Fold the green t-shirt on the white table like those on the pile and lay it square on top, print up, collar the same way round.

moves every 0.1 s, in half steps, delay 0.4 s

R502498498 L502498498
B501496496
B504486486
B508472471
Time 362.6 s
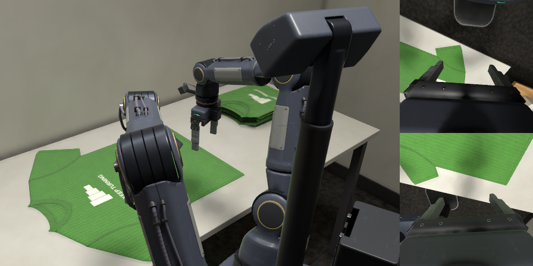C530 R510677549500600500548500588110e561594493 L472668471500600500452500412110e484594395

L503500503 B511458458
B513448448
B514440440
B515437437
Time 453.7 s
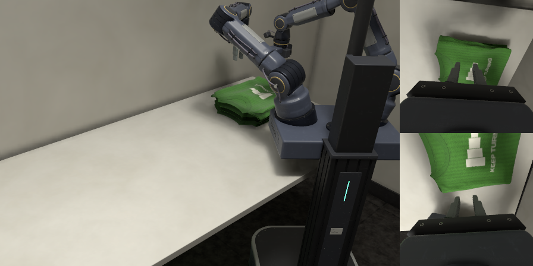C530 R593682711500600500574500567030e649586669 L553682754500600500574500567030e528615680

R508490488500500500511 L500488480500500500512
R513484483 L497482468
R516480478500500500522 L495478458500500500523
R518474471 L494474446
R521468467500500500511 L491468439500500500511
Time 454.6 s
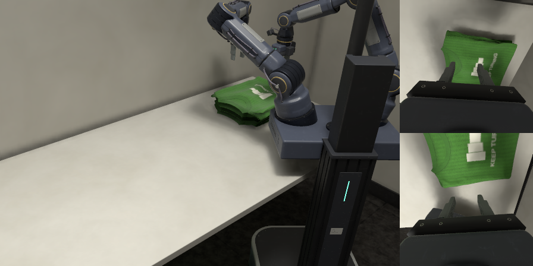C530 R597675704500600500574500567064e654582664 L550675740500600500574500567064e525608668

R523468464 L489468433
R523466464500500500511 L489466433500500500512
R523468466 L490466435
R521468467500500500507 L490466437498500500507
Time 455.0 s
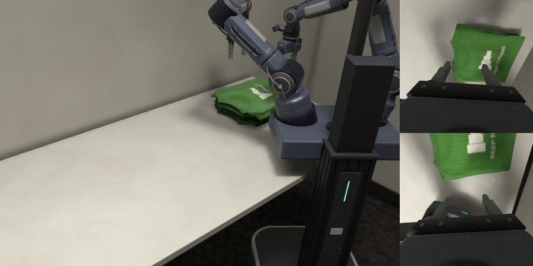C530 R601669697500600500574500567087e661578659 L548669727500600501574500567087e526600654

R520472469 L491470441
R517476474500500500504 L495476450500500500504e534472450
R514482481 L496482464e520486463
R509486486 L498486472e513492475
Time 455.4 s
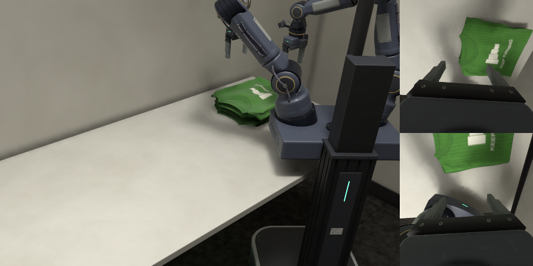C530 R605663692500600501574500567106e668575654 L546663715499600501574500567106e533591639

Le508496488
R503498495 L501496494
hold
L502498498
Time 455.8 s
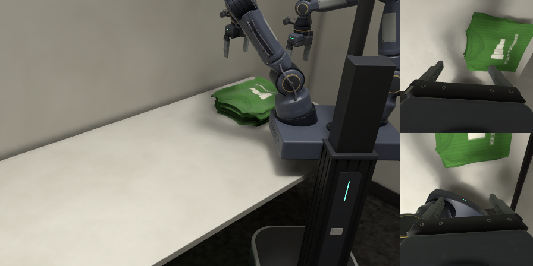C530 R608659688500600501574500567110e672573652 L545659707500600501574500567110e539587630

hold
hold
hold
hold
